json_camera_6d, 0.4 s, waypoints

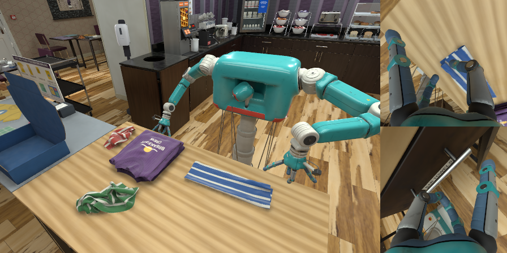R -218 62 1497, -29 96 3, 44 11 89, 0, tips 0 -8 122, 85 0 117, 0 -1 118, -84 0 118. L 404 205 819, 2 83 55, -34 53 -78, 33, tips 0 23 123, 91 0 113, 0 -23 123, -96 0 108. Base. Camera 1590, -2 -83 -55
{"right": {"position": [-0.218, 0.062, 1.497], "rotation": [-0.847, -0.274, 0.455, 0.444, 0.106, 0.890], "gripper": 0.000, "thumb": [0.000, -0.008, 0.122], "index": [0.085, 0.000, 0.117], "middle": [0.000, -0.001, 0.118], "ring": [-0.084, 0.000, 0.118]}, "left": {"position": [0.404, 0.205, 0.819], "rotation": [0.942, 0.170, -0.290, -0.336, 0.527, -0.781], "gripper": 0.033, "thumb": [0.000, 0.023, 0.123], "index": [0.091, 0.000, 0.113], "middle": [0.000, -0.023, 0.123], "ring": [-0.096, 0.000, 0.108]}, "base": [0.000, 0.000, 0.000]}

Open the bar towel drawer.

{"right": {"position": [-0.222, 0.065, 1.492], "rotation": [-0.847, -0.273, 0.455, 0.444, 0.106, 0.890], "gripper": 0.000, "thumb": [0.000, 0.000, 0.119], "index": [0.095, 0.000, 0.109], "middle": [0.000, -0.005, 0.117], "ring": [-0.096, 0.000, 0.109]}, "left": {"position": [0.404, 0.205, 0.819], "rotation": [0.942, 0.170, -0.290, -0.336, 0.527, -0.781], "gripper": 0.032, "thumb": [0.000, 0.023, 0.123], "index": [0.095, 0.000, 0.110], "middle": [0.000, -0.023, 0.123], "ring": [-0.096, 0.000, 0.108]}, "base": [0.000, 0.000, -0.001]}
